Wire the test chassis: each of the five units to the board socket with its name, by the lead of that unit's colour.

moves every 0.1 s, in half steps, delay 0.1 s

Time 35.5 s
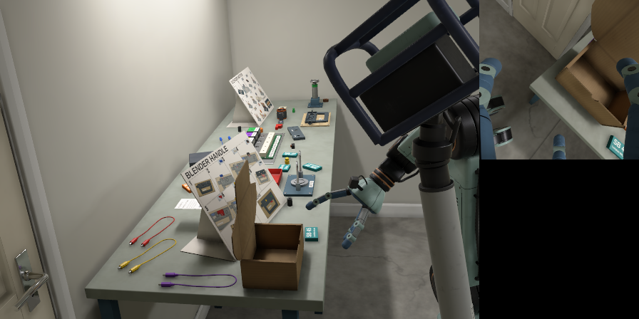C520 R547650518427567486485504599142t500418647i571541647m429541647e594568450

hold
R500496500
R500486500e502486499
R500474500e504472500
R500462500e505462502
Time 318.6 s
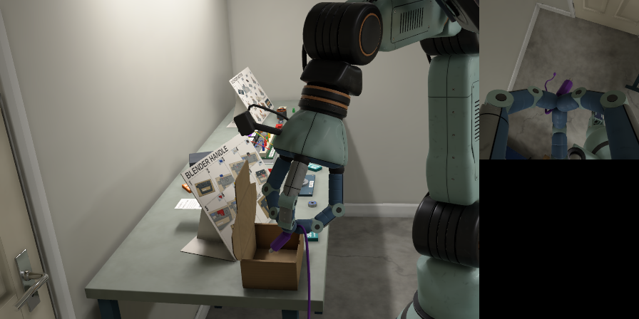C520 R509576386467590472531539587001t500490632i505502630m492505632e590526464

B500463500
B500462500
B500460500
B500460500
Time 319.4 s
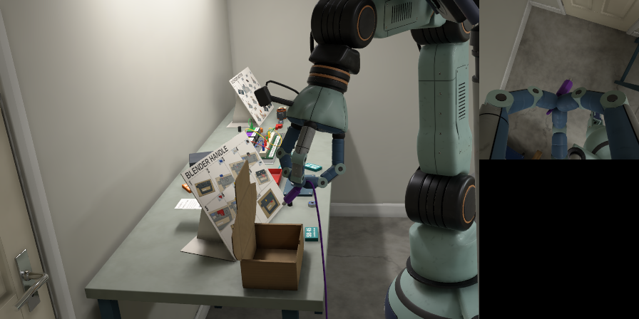C520 R516576422467590472531539587001t500490632i505502630m492505632e598526501

B500458500
B500459500
B500460500
B500459500
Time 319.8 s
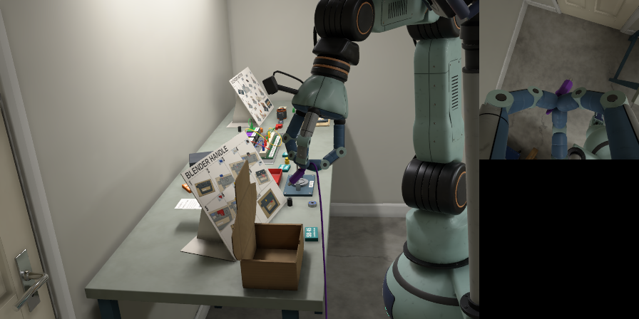C520 R520576439467590472531539587001t500490632i505502630m492505632e602526519

B500459500
B500459500
B500460500
B500461500
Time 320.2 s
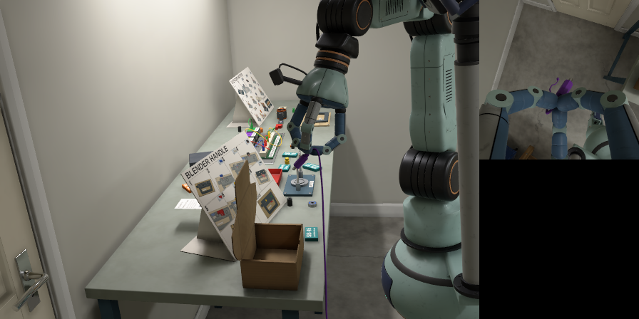C520 R524576457467590471531539587001t500490632i505502630m492505632e606526536

B500462500
B500463500
B500463500
B500464499
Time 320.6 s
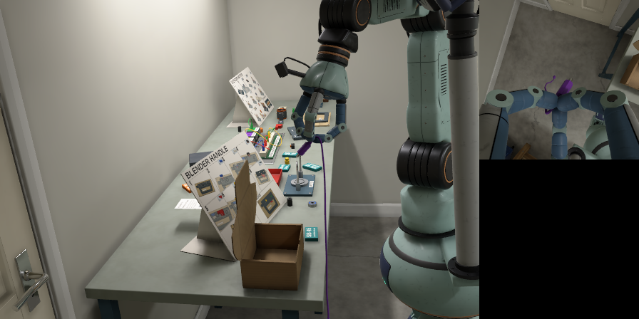C520 R527576473467590472531539587001t500490632i505502630m492505632e609526552

B500465499
B500465500
B500467500
B500468500
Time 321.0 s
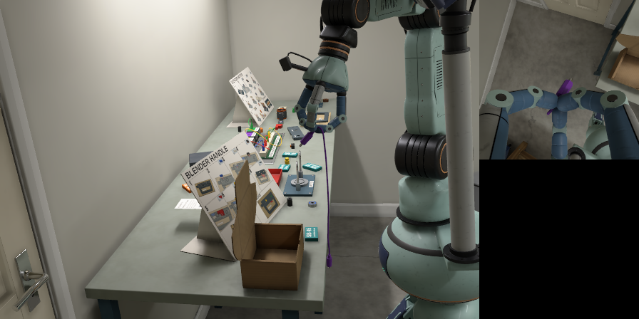C520 R530576486467590472531539587001t500490632i505502630m492505632e612526563

B500469500
B500470500
B500471500
B500473500
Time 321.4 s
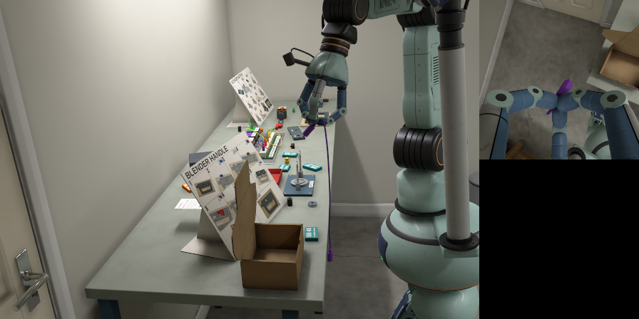C520 R533576499467590472531539587001t500490632i505502630m492505632e615526577

B500475500
B500477500
B500478500
B500479500
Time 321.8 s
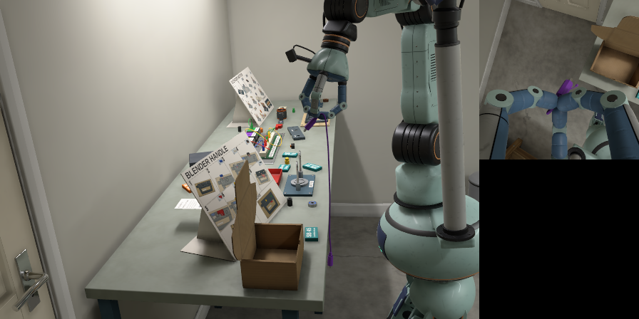C520 R536576510467590472531539587001t500490632i505502630m492505632e618526590

B500480500
B500482500
B500484500
B500486500
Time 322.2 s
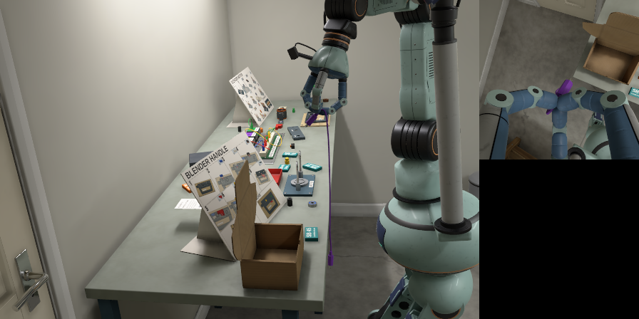C520 R537576517467590472531539587001t500490632i505502630m492505632e619526596

B500488500
B500490500
B500491500
B500493500
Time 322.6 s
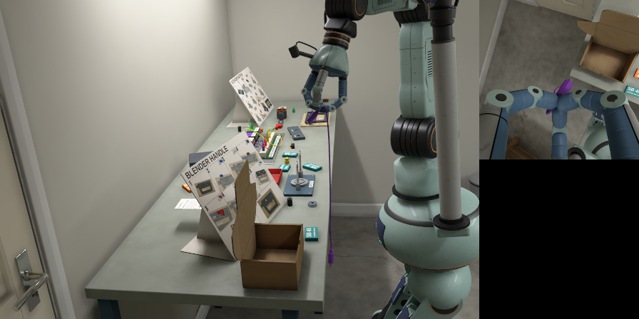C520 R538576522467590472531539587001t500490632i505502630m492505632e620526601

B500495500
hold
hold
B500499500
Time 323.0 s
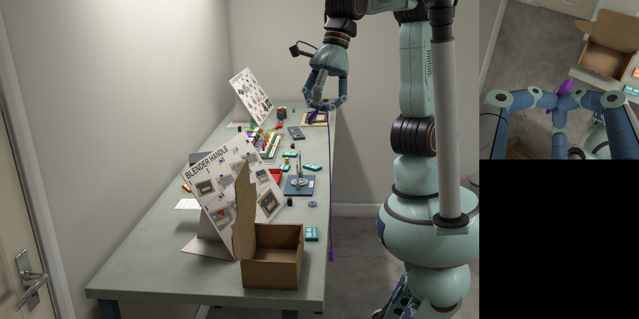C520 R539576524467590472531539587001t500490632i505502630m492505632e621526603

B500497500
B500495500
B500493500
B500491500
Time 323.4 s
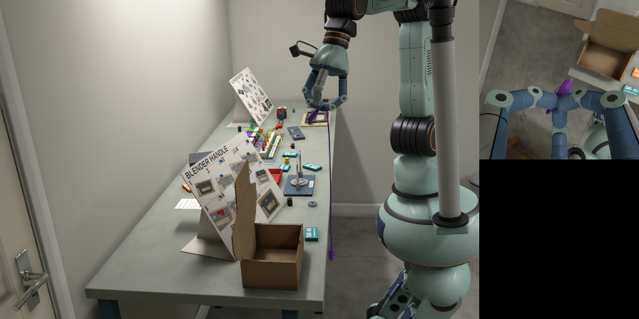C520 R539576526467590472531539587001t500490632i505502630m492505632e621526605

B500489500
B500487500
B500486500
B500484500
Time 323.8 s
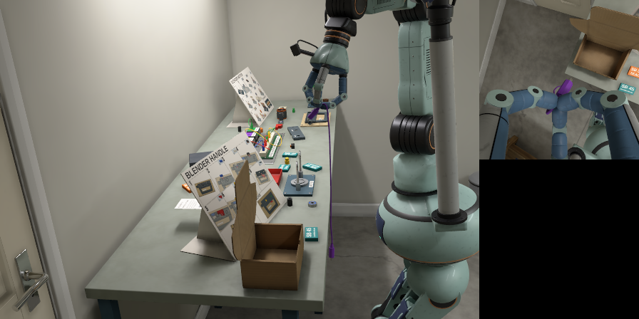C520 R540576530467590472531539587001t500490632i505502630m492505632e622526609

B500482500
B500480500
B500479500
B500478500
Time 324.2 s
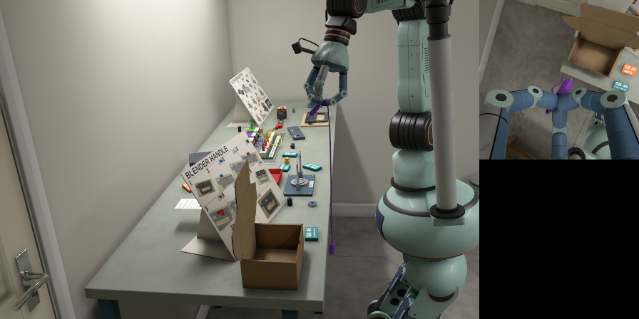C520 R542576538467590472531539587001t500490632i505502630m492505632e623526616

B500476500
B500474500
B500473500
B500471500
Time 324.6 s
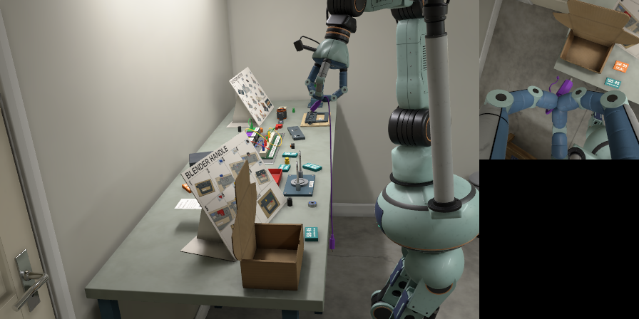C520 R544576548467590472531539587001t500490632i505502630m492505632e626526626

B500469500
B500468500
B500467500
B500467500
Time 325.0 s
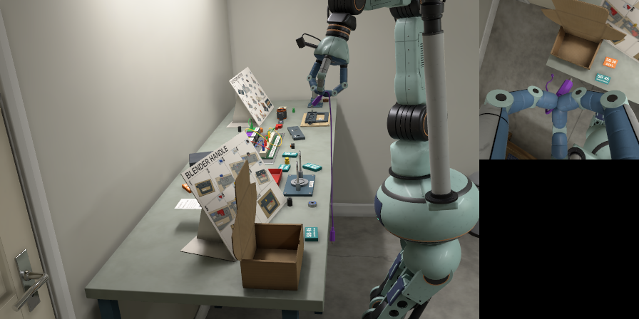C520 R547576561467590472531539587001t500490632i505502630m492505632e629526639

B500466500
B500464500
B500463500
B500463500
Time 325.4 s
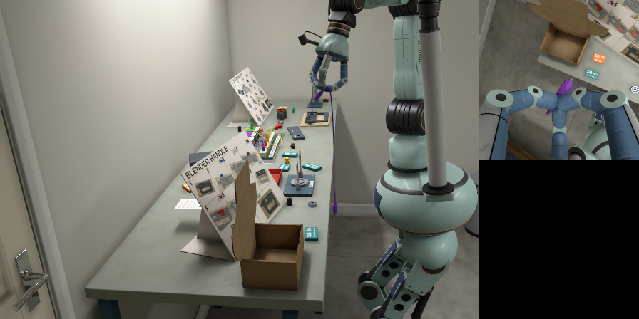C520 R550576576467590472531539587001t500490632i505502630m492505632e632526654

B500462500
B500461500
B500461500
B500460500
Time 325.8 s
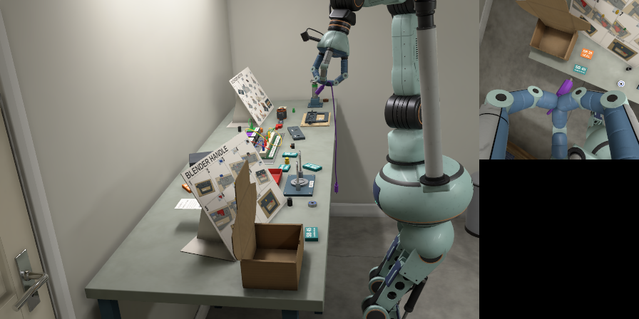C520 R554576592467590472531539587001t500490632i505502630m492505632e635526670

B500460500
B500459500
B500459499
B500459499
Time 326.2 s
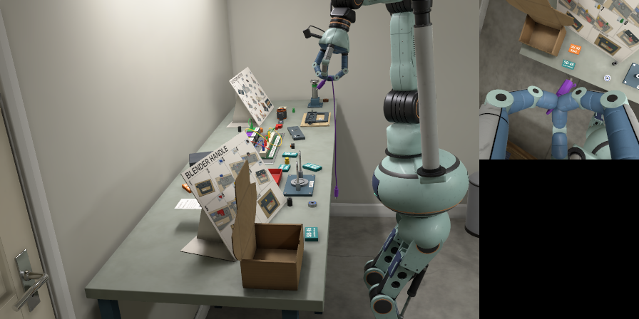C520 R557576609467590472531539587001t500490632i505502630m492505632e639526687

B500459500
B500459501
B500459500
B500460500
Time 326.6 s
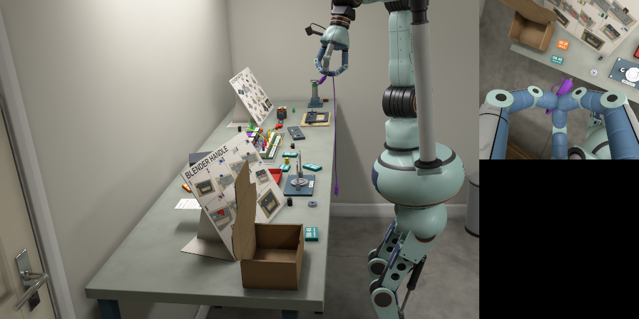C520 R561576627467590472531539587001t500490632i505502630m492505632e643526704

B500460500
B500460500
B500460500
B500460500
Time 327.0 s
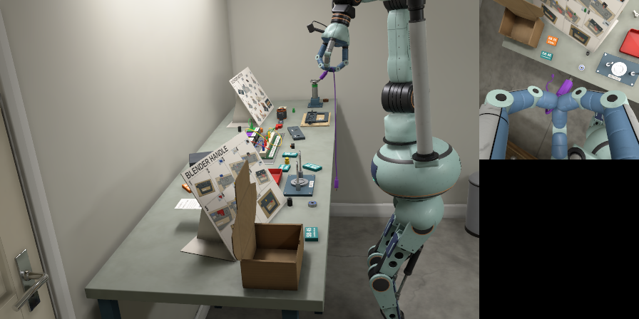C520 R565576644467590472531539587001t500490632i505502630m492505632e647526721

B500461500
B500464500
B500464500
B499464500
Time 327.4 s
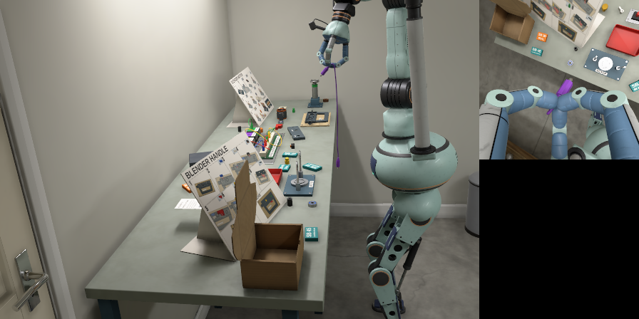C520 R569576660467590472531539587001t500490632i505502630m492505632e650526738

B499465500
B500467500
B500468500
B500469500
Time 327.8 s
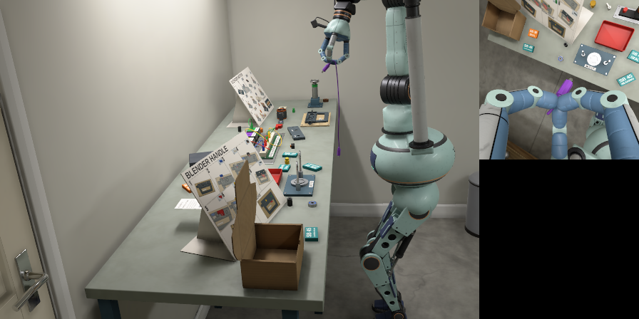C520 R572576676467590472531539587001t500490632i505502630m492505632e655526756

B500471500
B500472500
B500473500
B500474500
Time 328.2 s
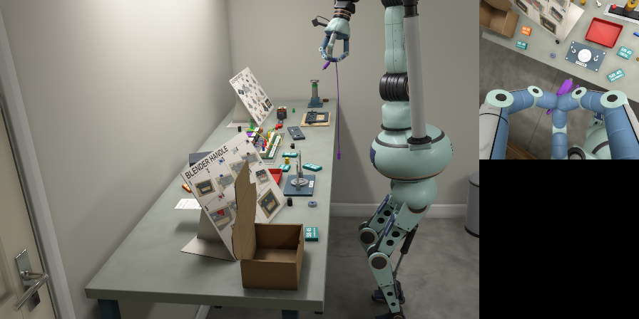C520 R575576687467590472531539587001t500490632i505502630m492505632e657526765

B500476500
B500478500
B500480500
B500481500
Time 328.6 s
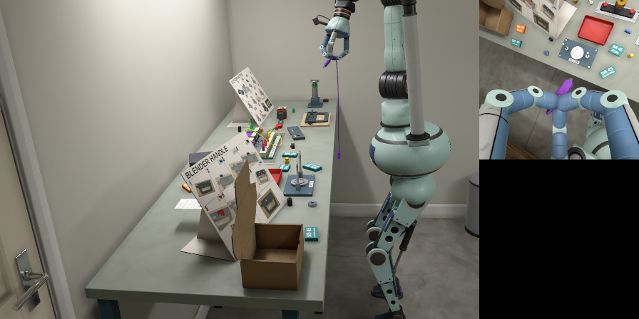C520 R577576698467590472531539587001t500490632i505502630m492505632e659526777

B500483500
B500484500
B500486500
B500488500
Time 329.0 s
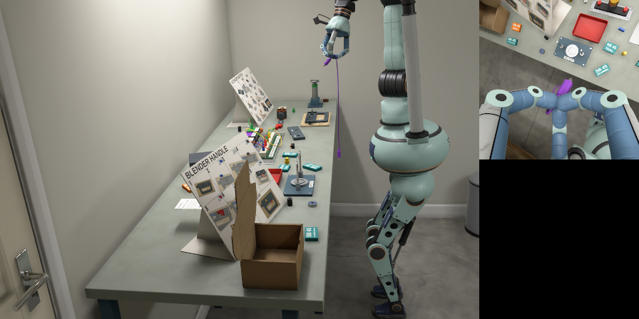C520 R579576704467590472531539587001t500490632i505502630m492505632e661526783

B500490500
B500492500
B500494500
B500496500
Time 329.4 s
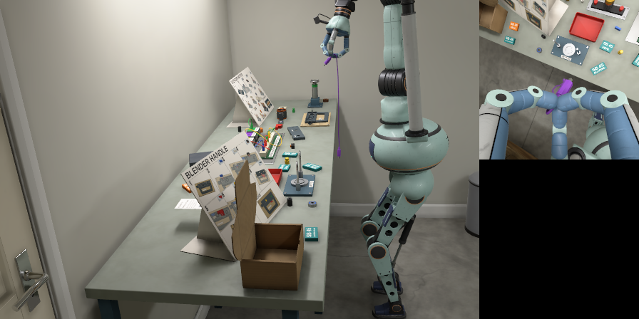C520 R580576709467590472531539587001t500490632i505502630m492505632e662526788

hold
B500499500
B501497500
B503493500
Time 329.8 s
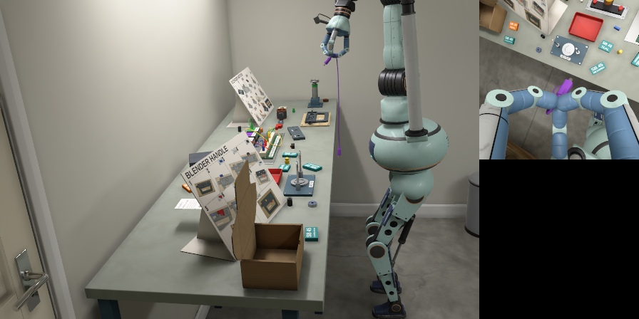C520 R580576709467590472531539587001t500490632i505502630m492505632e662526789

B504489500
B505486500
B506483500
B507480500
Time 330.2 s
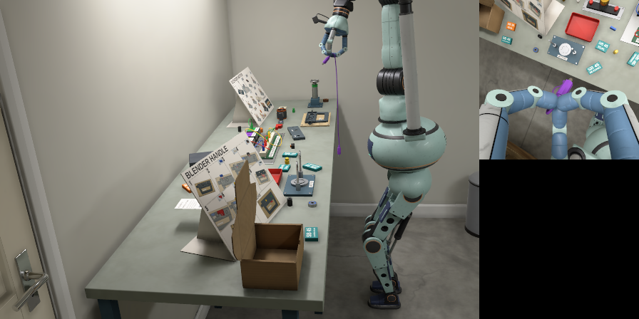C520 R579576714467590472531539587001t500490632i505502630m492505632e661526793

B508477500
B509473500
B510470500
B511469500
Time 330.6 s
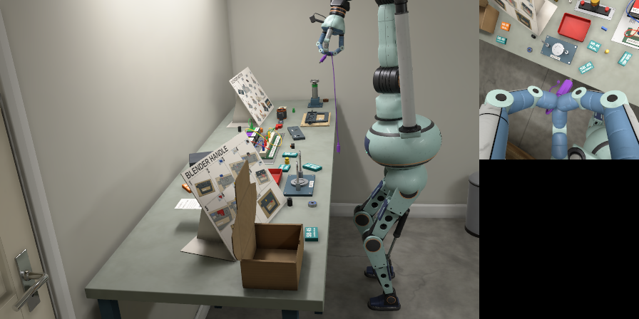C520 R578576727467590472531539587001t500490632i505502630m492505632e660526806

B512467500
B513465500
B513463500
B513463500
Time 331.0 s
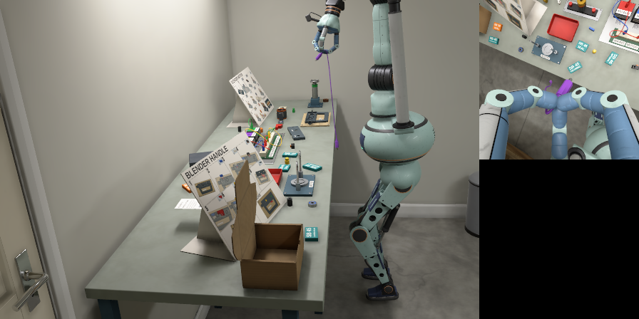C520 R576576741467590472531539587001t500490632i505502630m492505632e658526818

B513462500
B514461501
B514461501
B514461500
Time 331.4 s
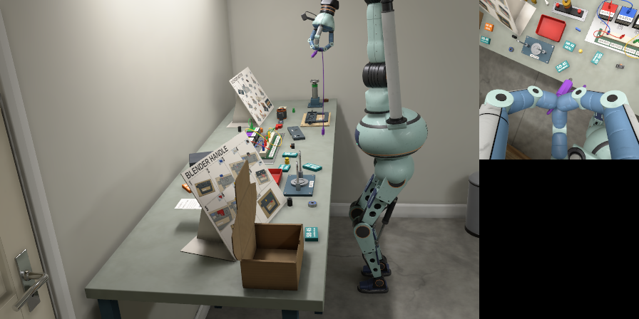C520 R573576760467590472531539587001t500490632i505502630m492505632e655526840

B513461500
B513463500
B513465500
B512466500
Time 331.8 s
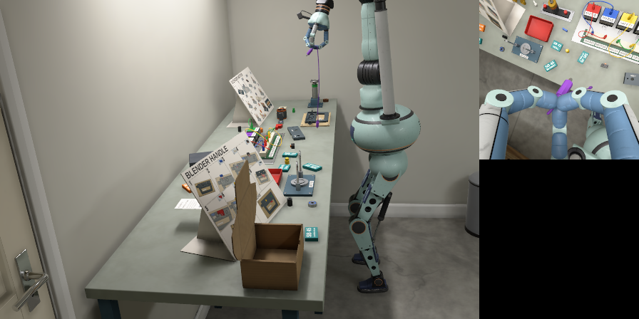C520 R572576776467590471531539587001t500490632i505502630m492505632e654526853

B511467500
B511469500
B510471500
B509474500
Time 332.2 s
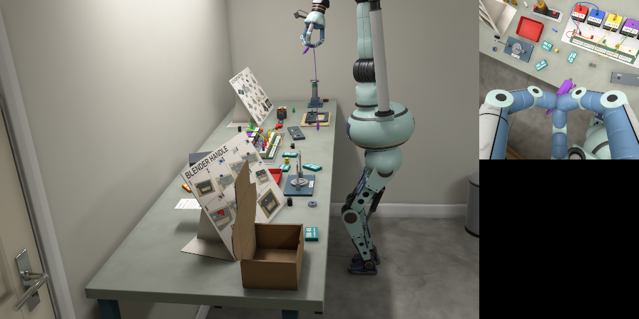C520 R570576790467590472531539587001t500490632i505502630m492505632e652526868

B508478500
B507481501
B506484501
B504487500
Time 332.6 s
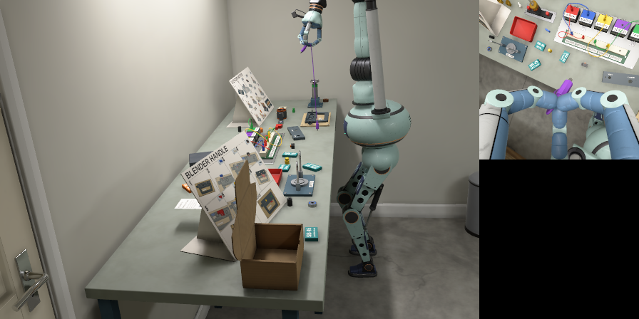C520 R569576800467590471531539587001t500490632i505502630m492505632e651526879

B503491500
B502495500
hold
hold
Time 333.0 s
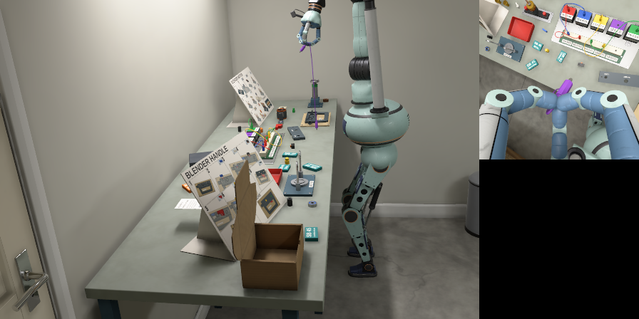C520 R568576804467590471531539587001t500490632i505502630m492505632e650526883

hold
hold
hold
hold
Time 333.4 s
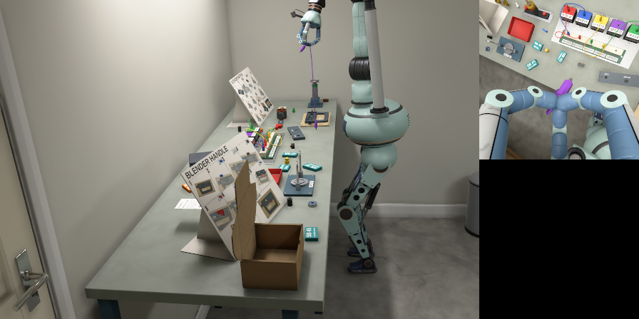C520 R568576803467590472531539587001t500490632i505502630m492505632e650526883

hold
hold
hold
hold
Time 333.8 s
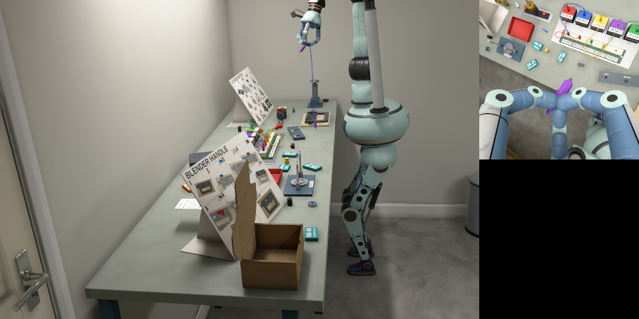C520 R568576803467590472531539587001t500490632i505502630m492505632e650526883

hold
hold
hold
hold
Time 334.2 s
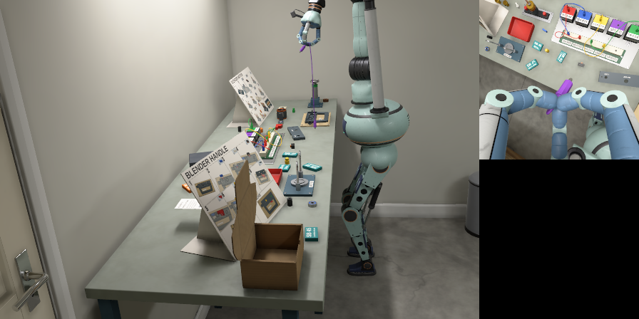C520 R568576803467590472531539587001t500490632i505502630m492505632e650526883

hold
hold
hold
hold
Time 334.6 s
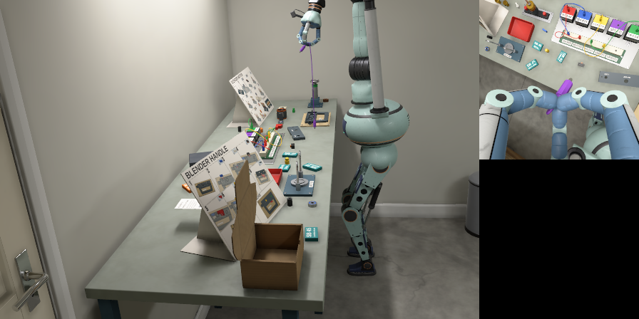C520 R568576803467590472531539587001t500490632i505502630m492505632e650526883

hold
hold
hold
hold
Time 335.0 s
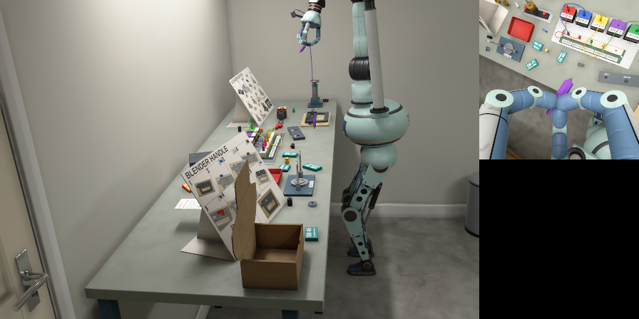C520 R568576803467590472531539587001t500490632i505502630m492505632e650526883

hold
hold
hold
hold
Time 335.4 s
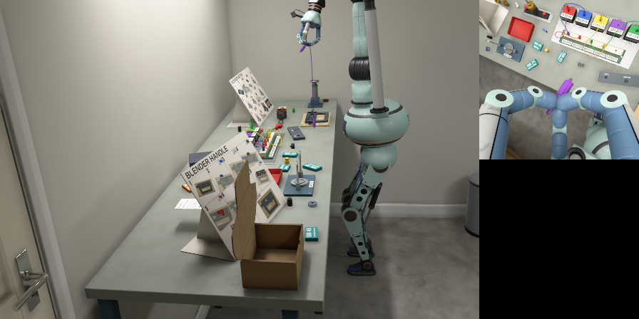C520 R568576803467590472531539587001t500490632i505502630m492505632e650526883

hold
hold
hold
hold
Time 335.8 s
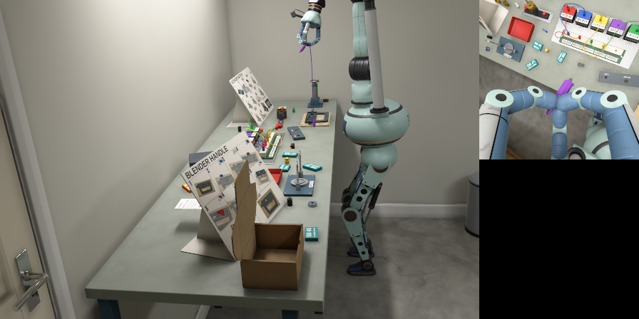C520 R568576803467590472531539587001t500490632i505502630m492505632e650526883

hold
R499500494
R500500491
hold
hold
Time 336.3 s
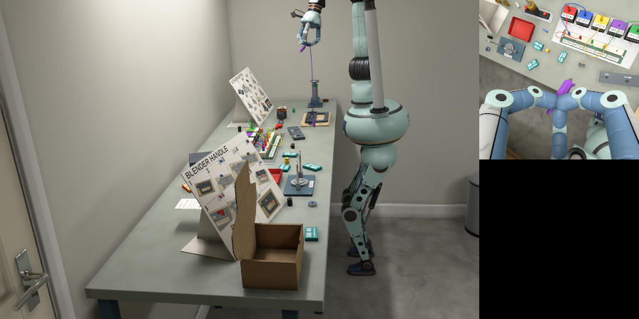C520 R568576802467590472531539587001t500490632i505502630m492505632e650526883

hold
R494514505497502497500
R487528510496504495500
R482534515497504493500
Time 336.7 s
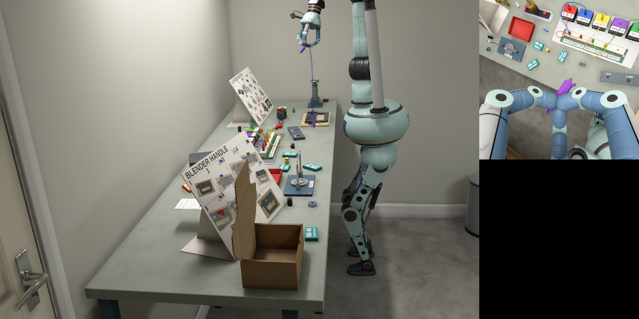C520 R567578803468590471532540586001t500490632i505502630m492505632e650526882

R481538515497504493500
R481540515497504493500
R482538515497504493500
R482538515497506493500
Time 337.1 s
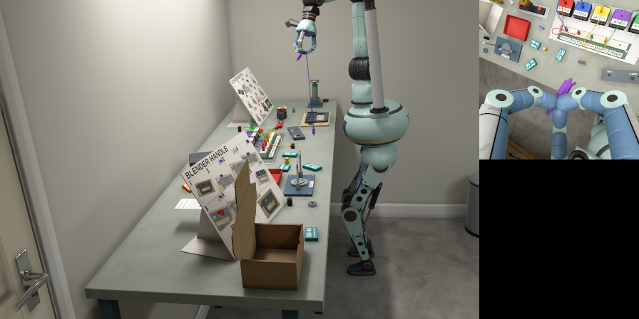C520 R564586806472591469537540584001t500490632i505502630m492505632e649526881

R481538515497506493500
R481538515495504494500
R482538515495504494500
R483540516497506493500
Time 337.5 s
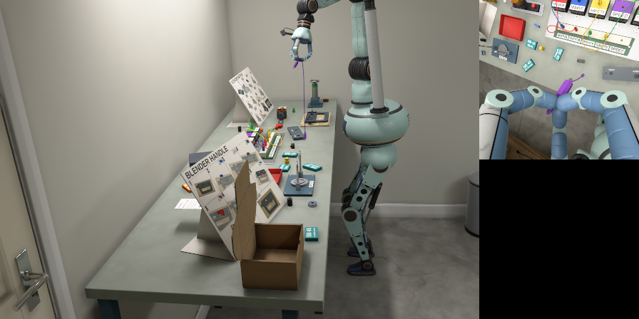C520 R559596810476591466543541581001t500490632i505502630m492505632e647526878

R483540516497506493500
R482538515497504493500
R482538515497504493500
R481538515497506493500
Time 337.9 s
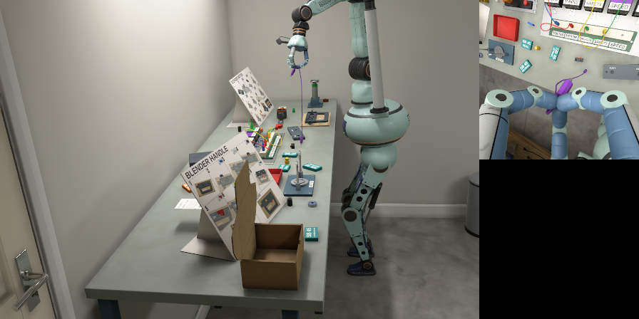C520 R556603813480591465547540578001t500490632i505502630m492505632e644526876

R481540515497506493500
R481540515497504493500
R482538515498504495500
R483538516498506495500
